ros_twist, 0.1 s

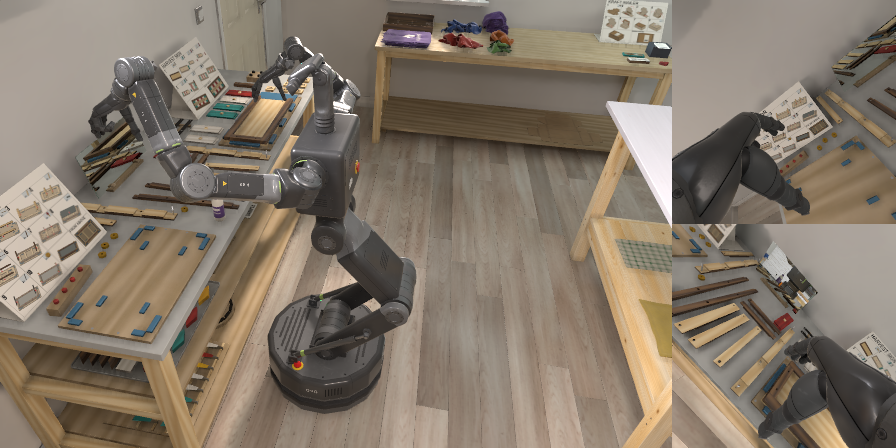R 329 -397 274, 0 0 -100, 95 30 0, 96, tips 15 -12 123, 21 106 124, 4 106 125, -13 107 122, -28 104 102. L 508 327 460, 0 0 -100, -100 0 0, 96, tips 15 12 123, 23 -106 124, 6 -106 125, -10 -40 72, -22 -37 71. Base. Camera -331 1398 1119, 16 -77 -62, -98 -22 1

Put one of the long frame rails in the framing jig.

right_twist: {linear: {x: 0.000, y: 0.000, z: 0.000}, angular: {x: 0.00, y: 0.00, z: 0.00}}
right_gripper: {position: 0.096}
right_thumb: {thumb_x: 0.000, thumb_y: 0.000, thumb_z: 0.000}
right_index: {index_x: 0.000, index_y: 0.000, index_z: 0.000}
right_middle: {middle_x: 0.000, middle_y: 0.000, middle_z: 0.000}
right_ring: {ring_x: 0.000, ring_y: 0.000, ring_z: 0.000}
right_little: {little_x: 0.000, little_y: 0.000, little_z: 0.000}
left_twist: {linear: {x: 0.000, y: 0.000, z: 0.000}, angular: {x: 0.00, y: 0.00, z: 0.00}}
left_gripper: {position: 0.096}
left_thumb: {thumb_x: 0.000, thumb_y: 0.000, thumb_z: 0.000}
left_index: {index_x: 0.000, index_y: 0.000, index_z: 0.000}
left_middle: {middle_x: 0.000, middle_y: 0.000, middle_z: 0.000}
left_ring: {ring_x: 0.000, ring_y: 0.000, ring_z: 0.000}
left_little: {little_x: 0.000, little_y: 0.005, little_z: -0.012}
cmd_vel: {linear: {x: 0.000, y: 0.000}, angular: {z: 0.00}}
